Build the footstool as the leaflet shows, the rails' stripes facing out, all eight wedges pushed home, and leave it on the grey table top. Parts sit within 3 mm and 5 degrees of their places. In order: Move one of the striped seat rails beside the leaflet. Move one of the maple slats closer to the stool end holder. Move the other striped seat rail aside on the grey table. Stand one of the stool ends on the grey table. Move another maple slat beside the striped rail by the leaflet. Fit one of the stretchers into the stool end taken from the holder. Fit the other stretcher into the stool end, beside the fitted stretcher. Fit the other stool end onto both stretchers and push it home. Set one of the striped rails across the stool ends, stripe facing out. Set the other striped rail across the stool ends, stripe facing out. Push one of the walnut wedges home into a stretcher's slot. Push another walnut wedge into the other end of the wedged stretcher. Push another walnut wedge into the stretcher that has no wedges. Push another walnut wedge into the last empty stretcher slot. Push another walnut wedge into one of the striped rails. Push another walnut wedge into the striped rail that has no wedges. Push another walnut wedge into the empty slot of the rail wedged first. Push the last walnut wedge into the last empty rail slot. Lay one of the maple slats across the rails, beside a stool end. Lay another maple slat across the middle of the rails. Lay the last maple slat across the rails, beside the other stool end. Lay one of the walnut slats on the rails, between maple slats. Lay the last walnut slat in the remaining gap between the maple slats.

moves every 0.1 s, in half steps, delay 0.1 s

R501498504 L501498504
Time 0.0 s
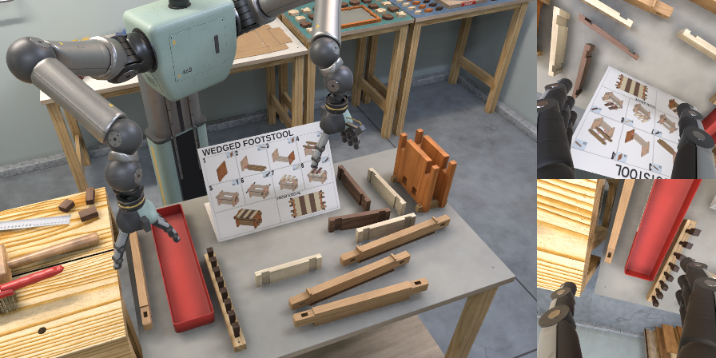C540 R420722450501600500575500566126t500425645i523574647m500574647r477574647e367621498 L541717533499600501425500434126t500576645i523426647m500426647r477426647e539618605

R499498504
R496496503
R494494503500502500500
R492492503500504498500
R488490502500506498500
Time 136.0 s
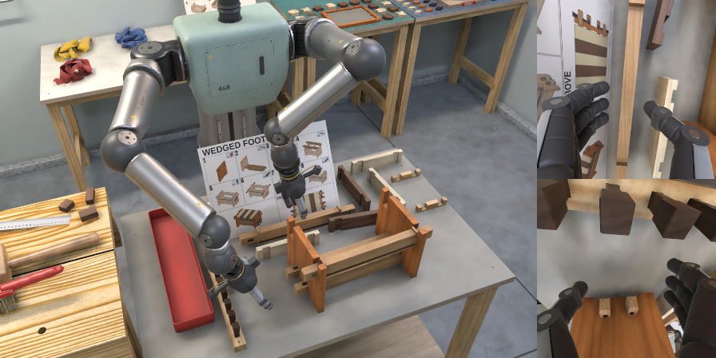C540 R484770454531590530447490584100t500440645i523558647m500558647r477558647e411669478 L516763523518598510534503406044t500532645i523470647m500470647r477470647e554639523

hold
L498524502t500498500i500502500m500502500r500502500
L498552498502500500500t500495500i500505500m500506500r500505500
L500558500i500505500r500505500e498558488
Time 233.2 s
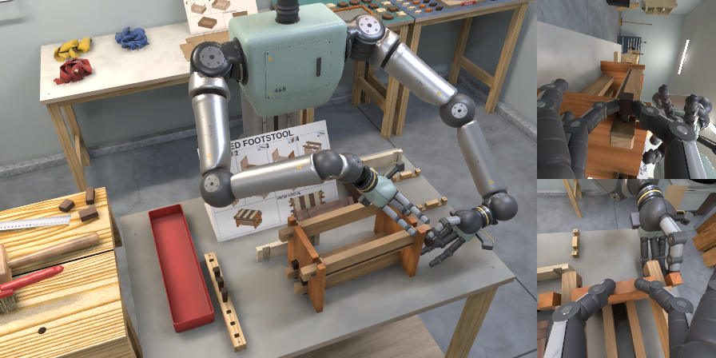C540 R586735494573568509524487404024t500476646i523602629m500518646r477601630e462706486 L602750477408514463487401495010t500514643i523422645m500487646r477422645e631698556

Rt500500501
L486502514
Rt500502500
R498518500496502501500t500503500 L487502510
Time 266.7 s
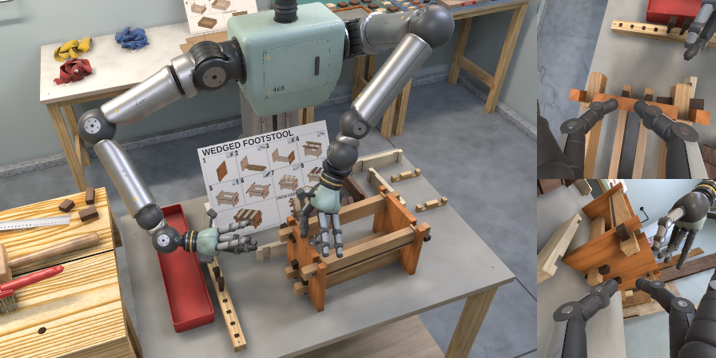C540 R479752476599511496508410457022t500480645i523603629m500519646r477601631e378687529 L520736469464586464452516586020t500519645i523398629m500482647r477398629e592621525

R443508462562502535500
R445508460562508537500
R445512458561510539500 Lt500509503
R441518457559514541500 L503518504
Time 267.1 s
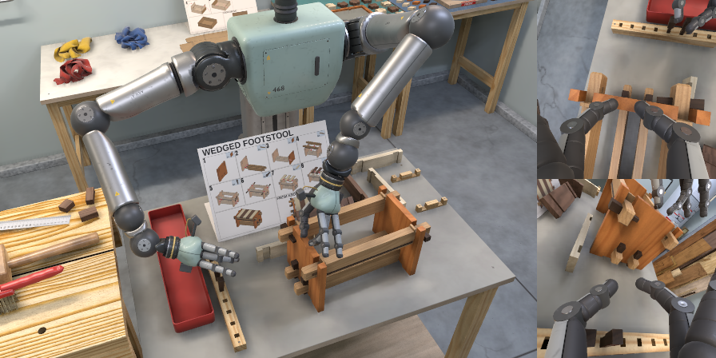C540 R466755467593536504525445420022t500480645i523603629m500519646r477601631e377678525 L520736468464586464452516586020t500519644i523398629m500482647r477398629e592621525

R441522459555516540500
R450530465544516536500
R468538479532512525500 Lt500509504
R484536490519506515500
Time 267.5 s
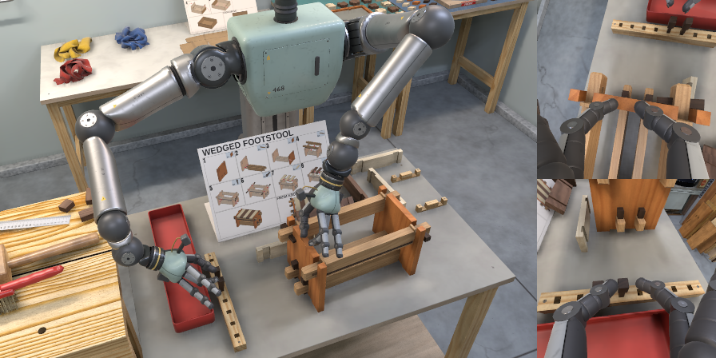C540 R453761458582556511523485404022t500480645i523603629m500519646r477601631e381681519 L520736468464586464452516586020t500519644i523398629m500482647r477398629e592621525

R495518497507502509500
hold
hold
R509506505496498501500
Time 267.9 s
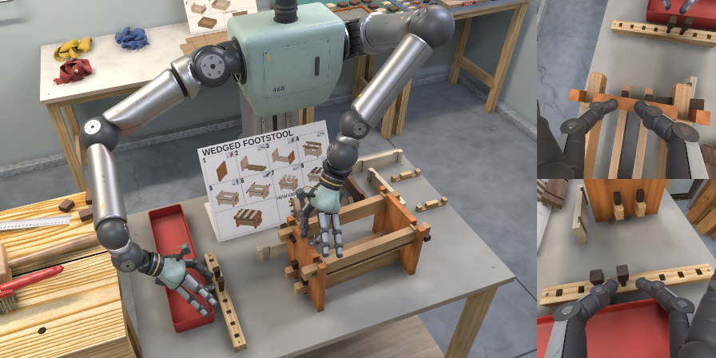C540 R452765458579560513521492403022t500480645i523603629m500519646r477601631e384685515 L520736469464586464452516586019t500519644i523398629m500482647r477398629e592621525

R517514507494498503500 Lt500509504
R522518509
R519516507
R513510506
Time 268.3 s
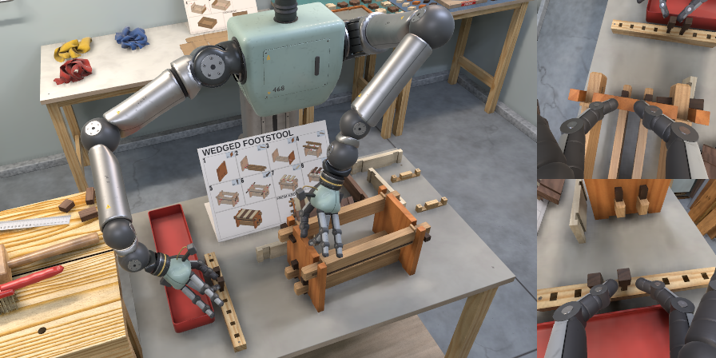C540 R455768459578561512523490403022t500480645i523603629m500519646r477601631e384686516 L520736469464586464452516586019t500518644i523398629m500482647r477398629e592621525

R509506505t500501500m500499500r500502498 Lt500510504
Rt500504500m500496500
R505500503
Rt500504500m500495500
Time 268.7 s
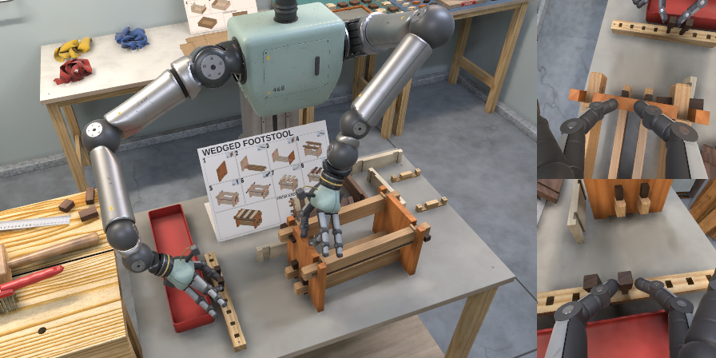C540 R457769460578561512522490403016t500482645i523603629m500517646r477600631e384687516 L520736469464586464452516586019t500518645i523398629m500482647r477398629e592621525

R502500502t500504500m500495500 Lt500510503
Rt500504499m500493498
Rt500514494i500497502m500478490r500499500
Rt500523488i500494505m500465479r500497503
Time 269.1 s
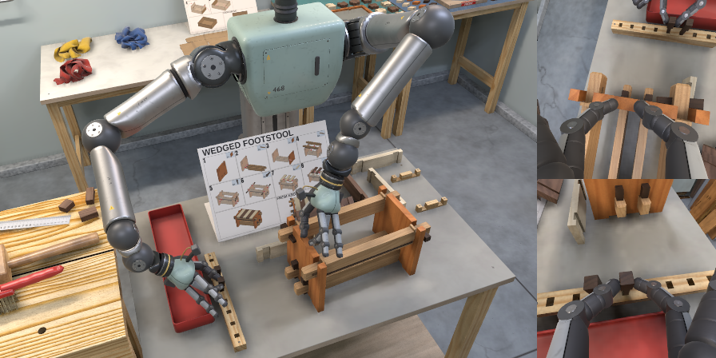C540 R457769460578561512522490403013t500484645i523603629m500515647r477600632e384687516 L520736469464586464452516586019t500518645i523398629m500482647r477398629e592621525

Rt500526485i500494505m500462475r500494504 Lt500510503
Rt500521490i500494505m500470483r500494505
Rt500514494i500494505m500478489r500493505
Rt500512495i500493505m500481491r500493504
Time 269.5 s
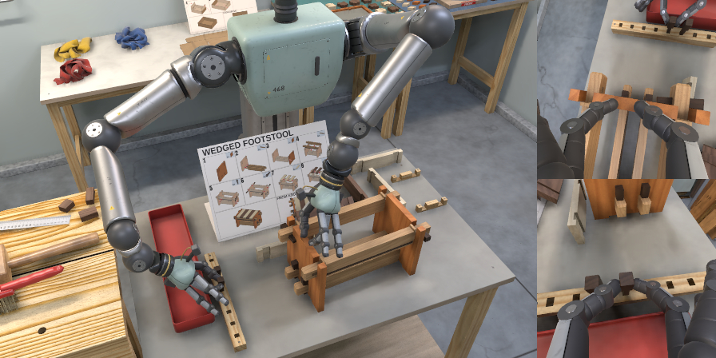C540 R457770460578561512522490403010t500485644i523595635m500514646r477593637e384687516 L520736469464586464452516586019t500519645i523398629m500482647r477398629e592621525

Ri500493505r500494504 Lt500510503
Rr500495503
Ri500496503r500495503
R500494500i500498501r500497501 L503514504
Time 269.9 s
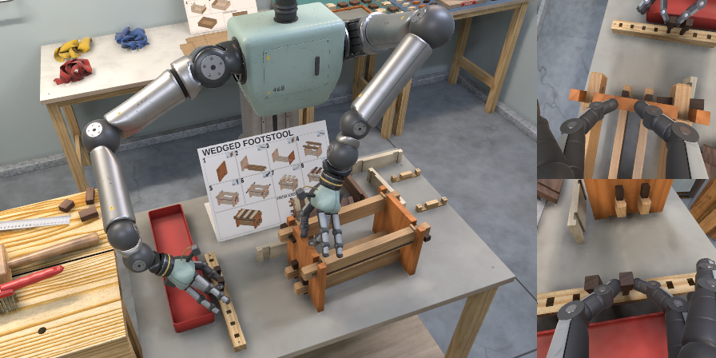C540 R457770460578561512522490403011t500485644i523589640m500514646r477586642e384687516 L520736469464586464452516586020t500519644i523398629m500482647r477398629e592621525

R500472500 L503486504
R496448499i500501499r500498501 L499456508500500500500e497466519
R472436492r500496502 L489446530t500503501
R445436484t500516493m500476488 L481460560498500500500t500495499
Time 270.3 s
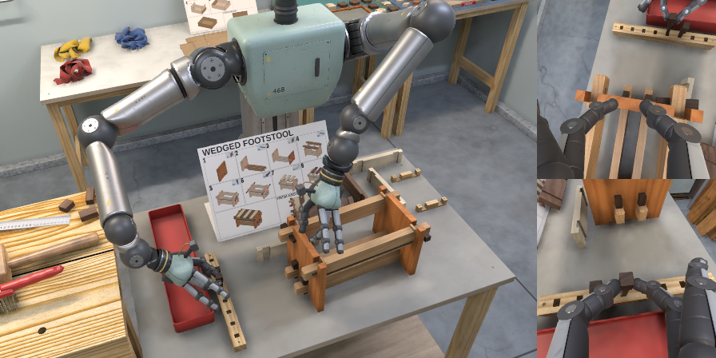C540 R456763458578561512523490403011t500485644i523583643m500514646r477582643e383683517 L520730469464586464452516586028t500527647i523398629m500482647r477398629e592618527

R430452479t500512495m500480491 L479482570t500493498
R430470477t500514494m500478489r500498501 L478500566
R438480477t500517492m500474486 L480508556
R453486483t500520490m500469483e516496475 L484506543
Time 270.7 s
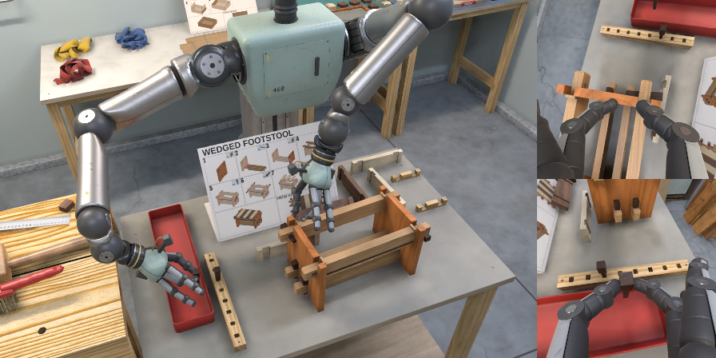C540 R440753454578561511522490403011t500485644i523584643m500514646r477579645e382678516 L515727483464586464452516586022t500521646i523398629m500482647r477398629e591612531

R475492494t500523488m500466479 L492504528
Rt500522489m500467481r500499500
Rt500516493i500503498m500475487r500498501
Rt500512495m500481491 L503498504
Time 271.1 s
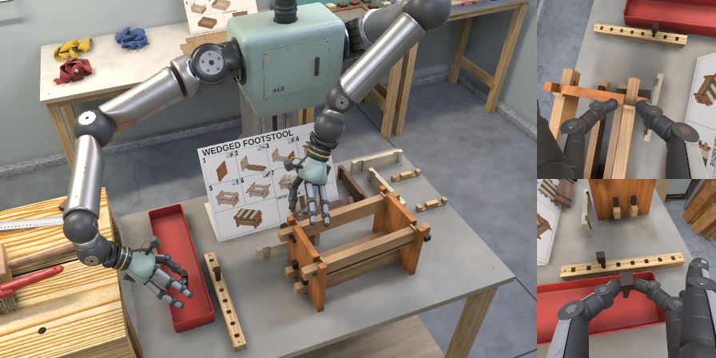C540 R435752452578561512522490403010t500485644i523584643m500514646r477577645e383677513 L513728487464586464452516586021t500520645i523398629m500482647r477398629e590611530

Ri500504498r500499500
Rm500480491
R503498506
hold
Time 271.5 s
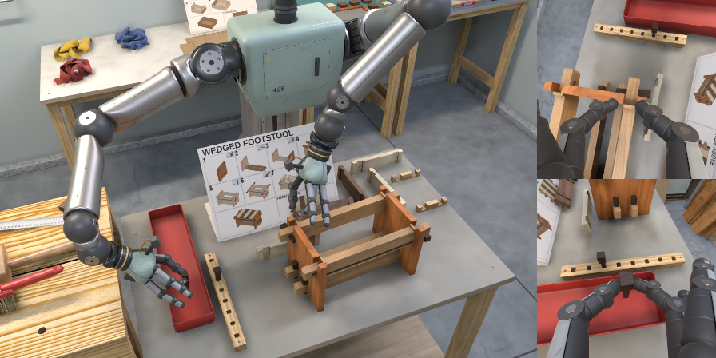C540 R435752452578561512522490403011t500485644i523587642m500514646r477576646e383677513 L513728487464586464452516586021t500520645i523398629m500482647r477398629e590611531

hold
hold
Rr500501500 B500497504
B498490516
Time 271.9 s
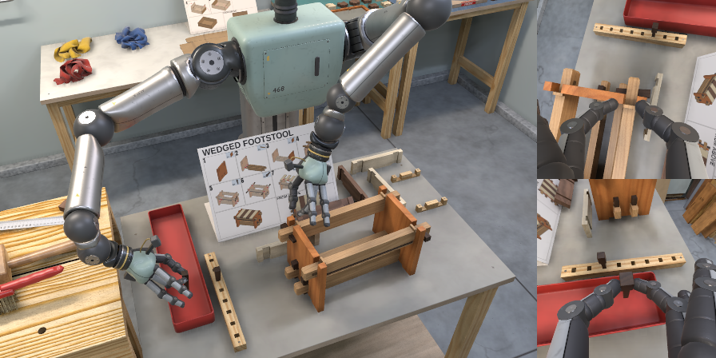C540 R436752452578561512523490403011t500485644i523588641m500514646r477576646e383677513 L513728487464586464452516586021t500520645i523398629m500482647r477398629e590611531

R501498504 B496479533
B495469548
B495460559
B494456565
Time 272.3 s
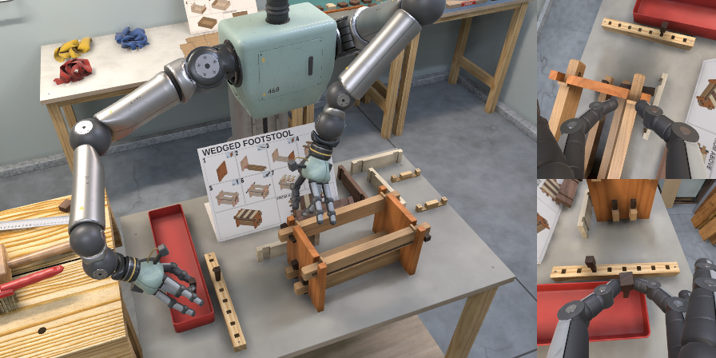C540 R442752443576561521533490406011t500485644i523588641m500514646r477577646e383677501 L516728487468586460442516580021t500520645i523398629m500482647r477398629e587612537

B494456567
B495458564
B495463557
B496472544
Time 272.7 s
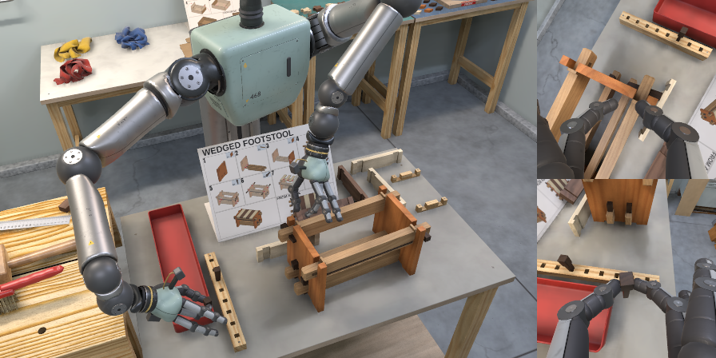C540 R454752429571561535551490415011t500485644i523588641m500514646r477577646e385677474 L517728486477586455428516567021t500520645i523398629m500482647r477398629e579612549

B497482528
B499492512
hold
hold
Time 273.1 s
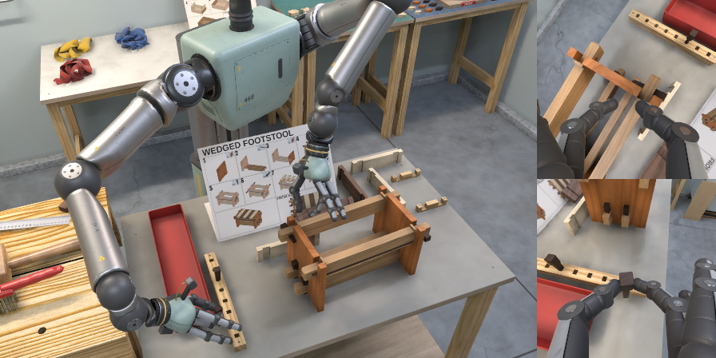C540 R460752424568561540557490418011t500485644i523588641m500514646r477577646e388677462 L519728486480586453423516562021t500520645i523398629m500482647r477398629e574612555

hold
hold
hold
hold
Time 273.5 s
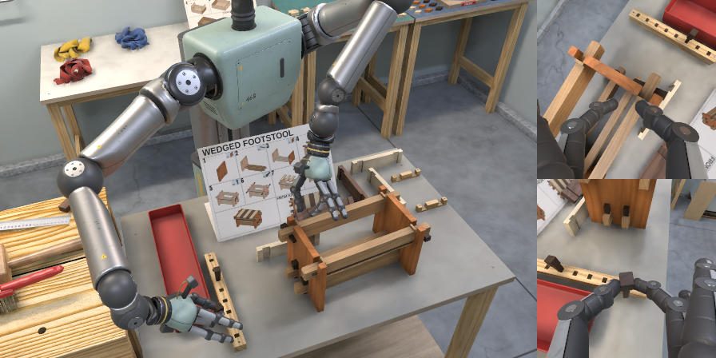C540 R460752425568561540557490418011t500485644i523588641m500514646r477577646e389677462 L519728486480586453423516562021t500520645i523398629m500482647r477398629e574612555

hold
hold
R510492486481482485500e530502483 L501494496511478517500
R517488467460464468500e554500467 L500490486521456531500
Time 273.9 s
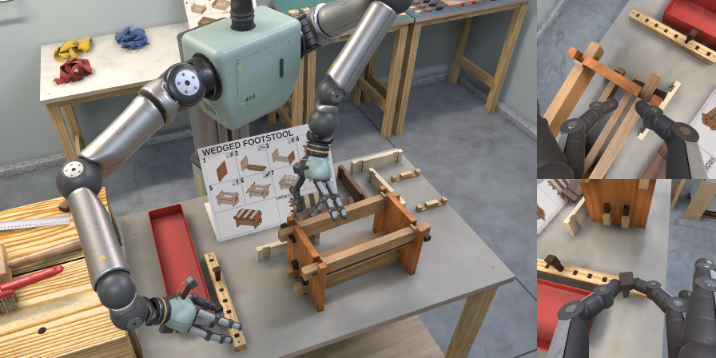C540 R460752424568561541558488420011t500485644i523588641m500514646r477577646e388677462 L519728486480586454422514561021t500520645i523398629m500482647r477398629e574612555

R529486465454460463500t500514494m500478489e552492468 L499490484524448537500
R535492478454462463500t500517492m500473486e535488478 L502492486526446534500
R537492490451462461500t500520490m500469482e524494486 L498490488528444534500
R534492497449462461500t500523488m500466479e519498491 L498490490527444532500
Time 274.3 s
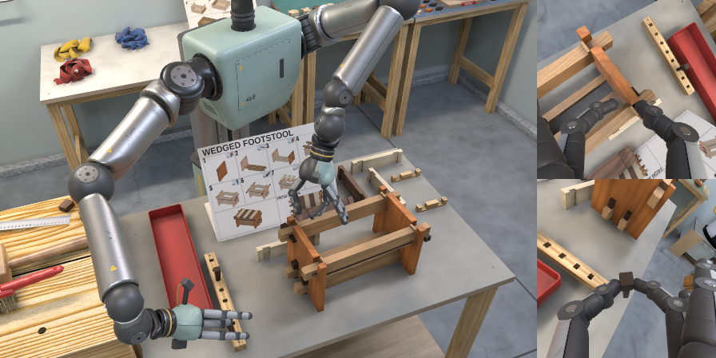C540 R467750417572556541569447450011t500485644i523588641m500514646r477577646e397675456 L519727482474589462405483525021t500520645i523398629m500482647r477398629e578616555

R533494503449464461500t500525486m500462476 L498490490529444532500
R535496505449464461500t500528484m500459472 L500492490529446530500
R533498507449464461500 L500494488531446528500
R533498507449466461500 L500494488531446528500
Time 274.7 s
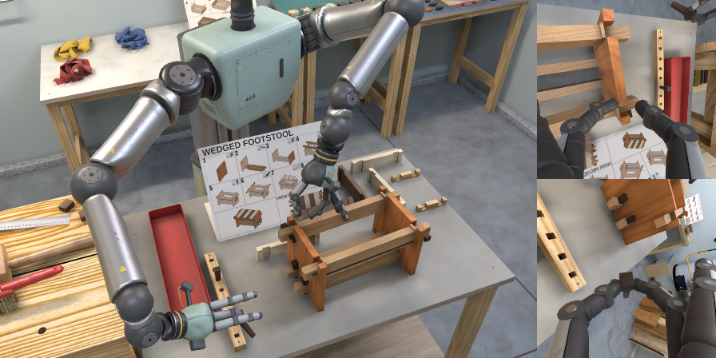C540 R474749417576550542557418495010t500486644i523588641m500514645r477577646e399675455 L518725480468590469411461479021t500520645i523398629m500482647r477398629e582621555

R532498507449466461500t500527485 L500494490532444525500
R530496509449466461500 L498494490534444525500
R530496509447466462500 L498494490536446523500
R530496509447468462500 L500496490536446521500
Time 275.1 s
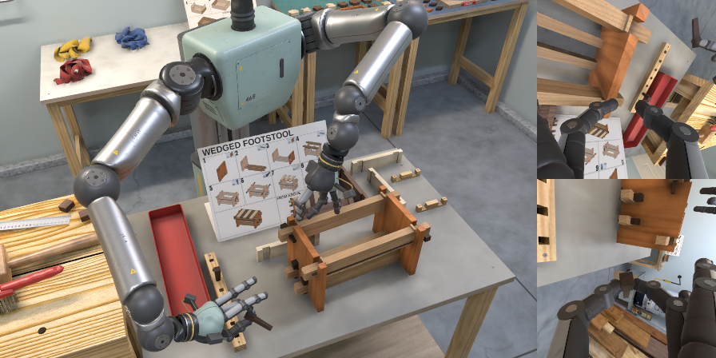C540 R481749418578545543528413540010t500486644i523588641m500514645r477577646e401675455 L518724477462590478437457435021t500520645i523398629m500482647r477398629e584628553

R530496509447468460500 L500496488538444520500
R528498510449468461500 L498498488537446518500
R528498512449466461500 L498500488539446516500e486526476
R528496510449468459500 L498504490539446514500e484528474
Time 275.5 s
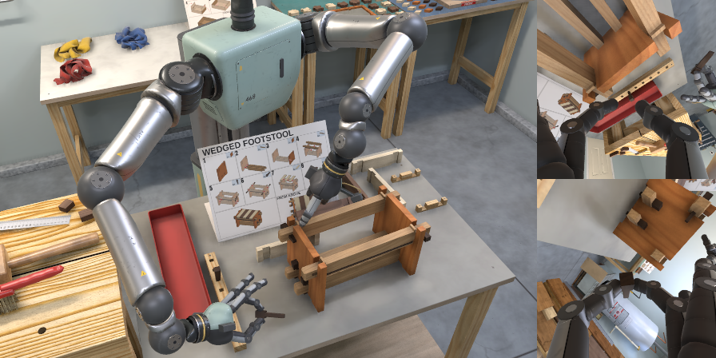C540 R487749419579540546490434574010t500486644i523588641m500514645r477577646e403676454 L518724474456589487476474406021t500520645i523398629m500482647r477398629e584634549

R528498510449468459500 L501508492541446514500e486532476
R526498510451468459500 L499514494540446512500
R528496512451468457500 L501520496538450510500
R528496510451470457500 L500524500532460507500
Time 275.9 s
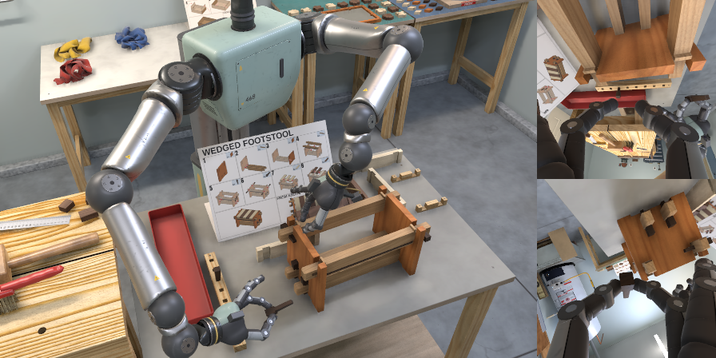C540 R493749421578534552455474585010t500486644i523588641m500514645r477577646e408676451 L518726471452587496517505402021t500520645i523398629m500482647r477398629e581641545

R528498512451470457500 L500516502519476503500
R528496512452470455500
R528496512454470455500
R530496511454470455500
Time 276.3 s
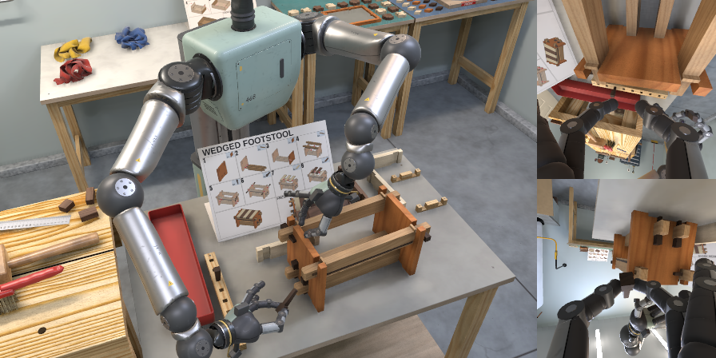C540 R500748422576529558436523573010t500486644i523588641m500514645r477577646e414677450 L518729471450587499531517407021t500520645i523398629m500482647r477398629e580645542

R530496511454470455500
R530498513454470453500
R532498513456470450500
R535498515458470450500
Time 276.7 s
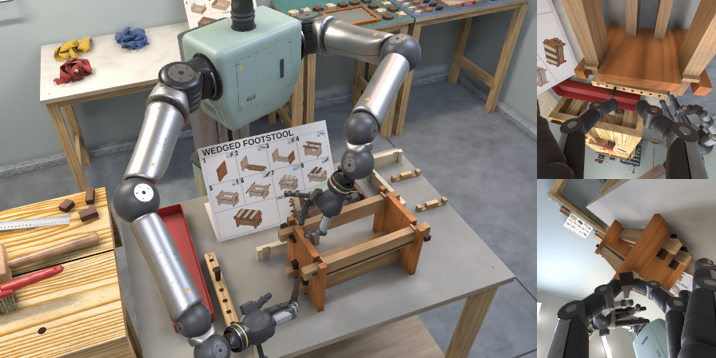C540 R506748424571525566438567541010t500486644i523588641m500514645r477577646e423680448 L518729471450587499531517406021t500520645i523398629m500482647r477398629e580645542

R535496515460472450500
R537496516461472447500
R539496518461472447500
R544496521463474447500
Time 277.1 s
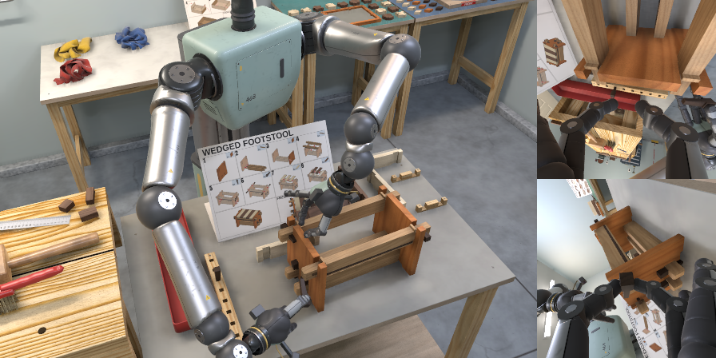C540 R514748427564521574464593505010t500486644i523588641m500514645r477577646e434687449 L518729471450587499531516406021t500520645i523398629m500482647r477398629e580645542

R548496521469480454500
R546496521474486466500
R527496516485492482500
hold
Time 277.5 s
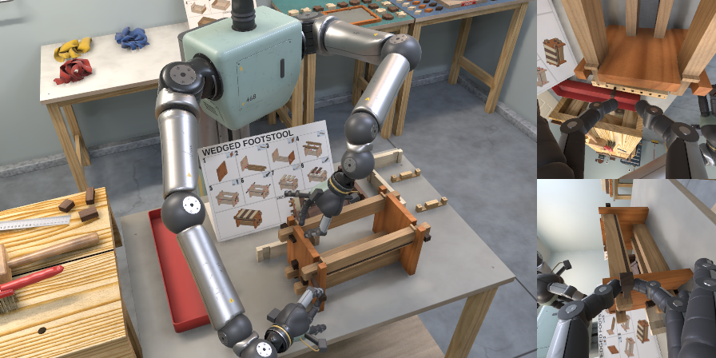C540 R524748430560520578494598479010t500486644i523588641m500514645r477577646e446693452 L518729471450587499531516406021t500520645i523398629m500482647r477398629e580645542

R499496506t500525486m500462475
Rt500519490i500499501m500469482r500498501
R501496504t500514494i500498501m500476488r500496501
R501496504500500500500t500511496i500499500m500480491r500498501
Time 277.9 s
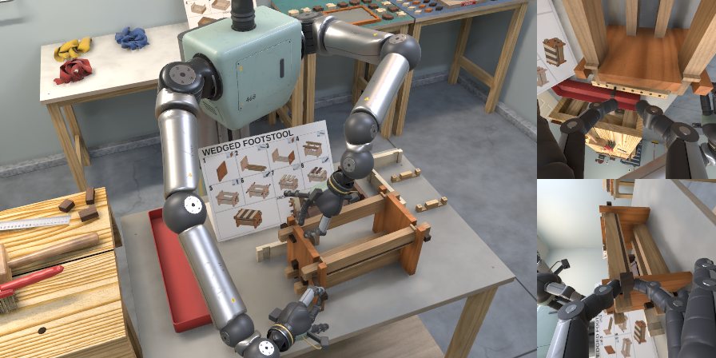C540 R524748431559520578495598479010t500486644i523588641m500514646r477576646e446693452 L518729471450587499531516406021t500520645i523398629m500482647r477398629e580645542

Ri500501499r500500499
Rt500512495r500502499 L501502504
L501520506
L503536506502500502500
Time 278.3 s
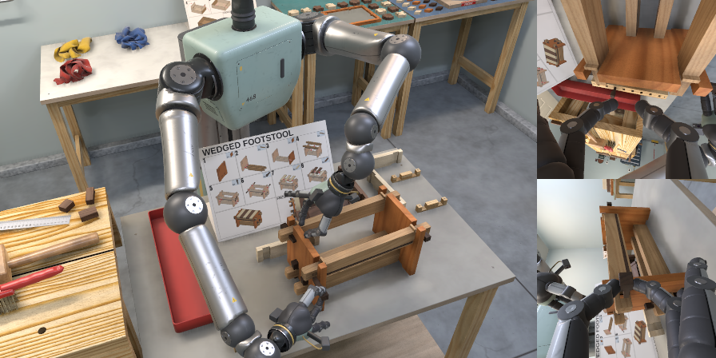C540 R524748430559520578495598479011t500485644i523583644m500514646r477575646e447694452 L518730471450587499531516406021t500520645i523398629m500482647r477398629e580645542

L505534505
L503524504
Ri500506496r500501500 L501516504
L499518506
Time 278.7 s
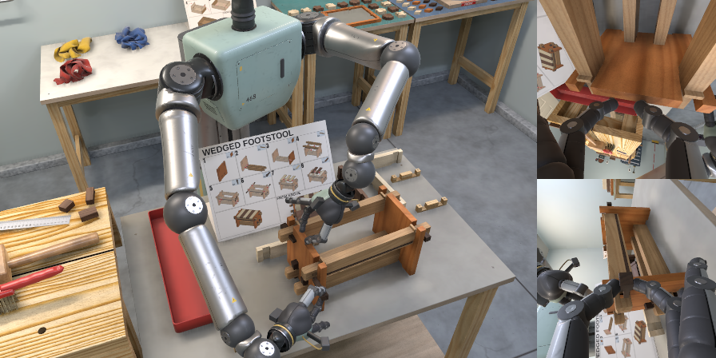C540 R524748431559520578495598479011t500485644i523583644m500514646r477576646e447694452 L519736471449586499531517406019t500518644i523398629m500482647r477398629e580650542

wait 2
Lt500504502
L500516510
Lt500505503
R504496510501502496500 Lt500506503
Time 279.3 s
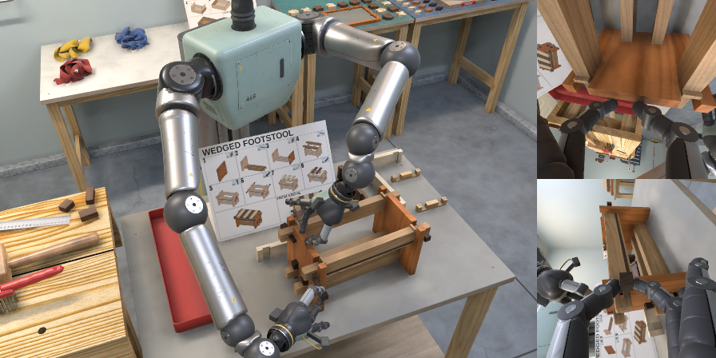C540 R524748431559520578495598479011t500485644i523584643m500514646r477577646e447694452 L519736471449586498531516406018t500517643i523398629m500482647r477398629e580650542

R504494515505504491500 Lt500507503
R502494516 Lt500507503
R500494512 Lt500508504
R500494510
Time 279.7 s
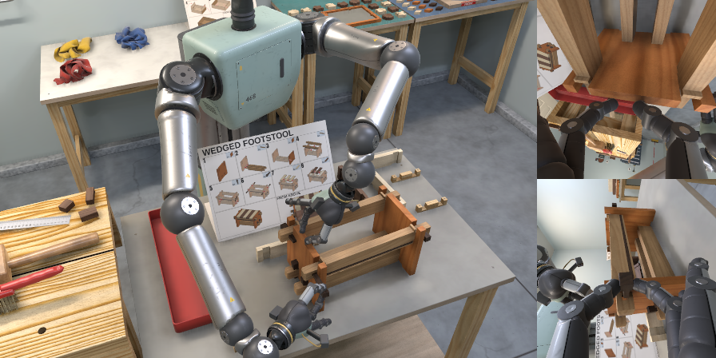C540 R525747433561516577499598481011t500485644i523584643m500514646r477577646e444694452 L519736471449586498531516406018t500517644i523398629m500482647r477398629e580650542

Lt500508504
R501496506504498501500 Lt500509504
R501498506509496503500
R502506510513496504500 Lt500510503
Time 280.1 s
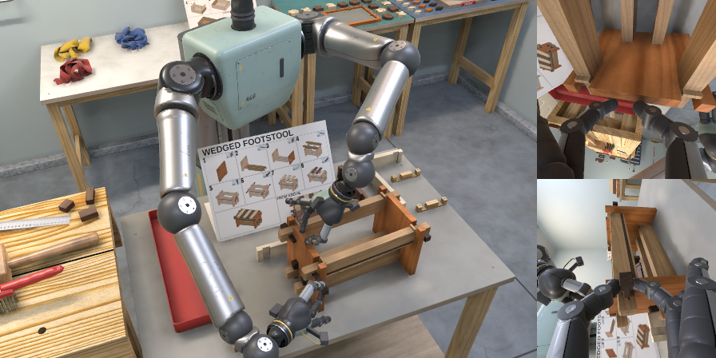C540 R524747434561515578499598482011t500485644i523584643m500514646r477577646e444694452 L519736471449586498531516406018t500518644i523398629m500482647r477398629e580650542

R500508512513496506500
R500504510509496505500
Lt500511503
hold
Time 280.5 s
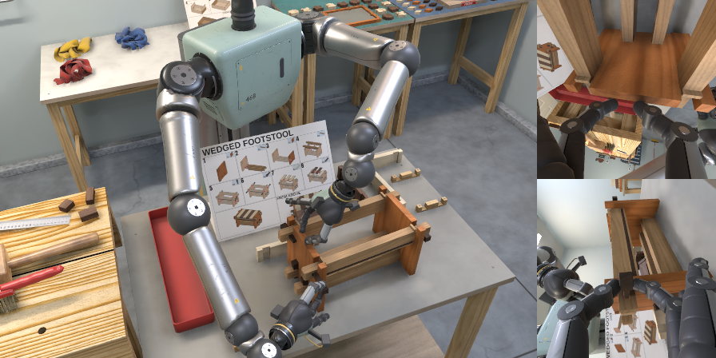C540 R524748435558510581496599491011t500485644i523584643m500514646r477577646e449698454 L519736471449586498531516406019t500518644i523398629m500482647r477398629e580650542

hold
Lt500511504
hold
Lt500512504
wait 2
R500498510500494500500
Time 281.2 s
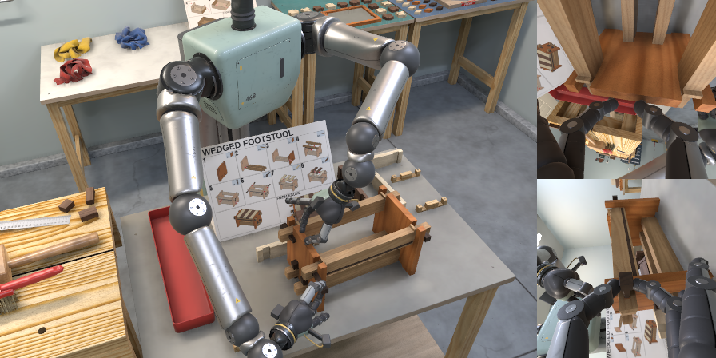C540 R524748435558510581496599490011t500485644i523584643m500514646r477577646e449698454 L519736471449586498531516406019t500519645i523398629m500482647r477398629e580650542

R499500520500488500500 Lt500513504
R498500525500488500500
R494498523
R492498524t500515493m500479490
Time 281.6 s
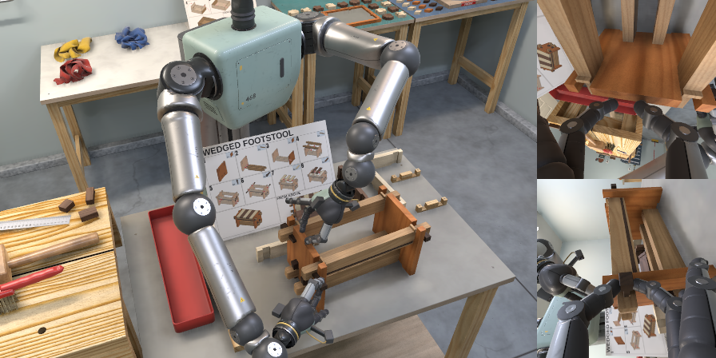C540 R524748438552510585497599490011t500485644i523584643m500514646r477577646e451698455 L519736471449586498531516406019t500519645i523398629m500482647r477398629e580650542

R492498526500502500500t500518492m500474487
R492500526500506500500t500514494i500504497m500479490
R492498524500510500500
R495498521
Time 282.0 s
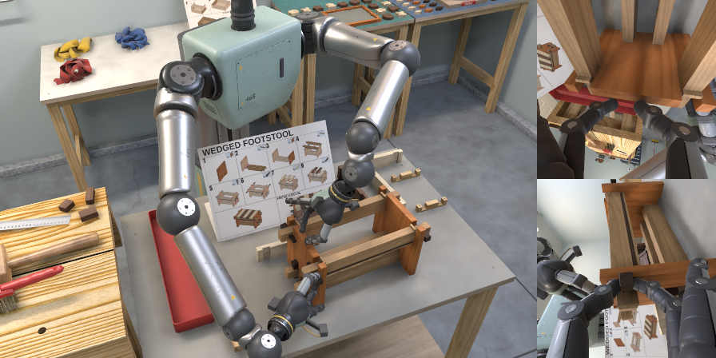C540 R522748442555510583496599490011t500485644i523584643m500514646r477577646e443695452 L519736471449586498531516406019t500518645i523398629m500482647r477398629e580650542

R499498518t500517492i500505497m500474487
Rt500518491m500471485 Lt500513503
Rt500521489m500467481
Rt500524488m500463478
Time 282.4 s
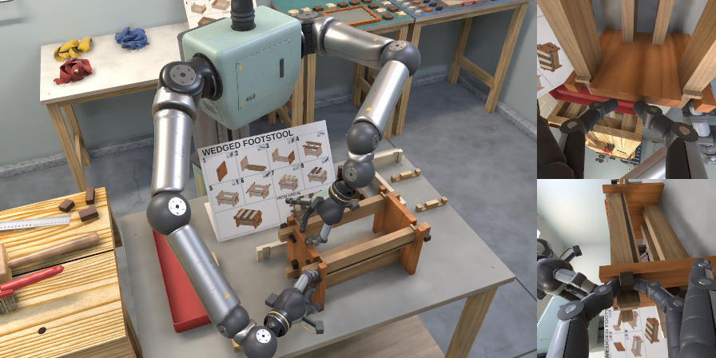C540 R521748444557510582497599490010t500486643i523586642m500514646r477577646e438693451 L519736471449586498531516406019t500518644i523398629m500482647r477398629e580650542

R500500510500500502500t500526486m500460474 Lt500514504
Rt500527485m500459472
hold
Rt500521489m500467481
R499498506500500500500t500507497m500488495
R498496502t500499500i500499500m500500501
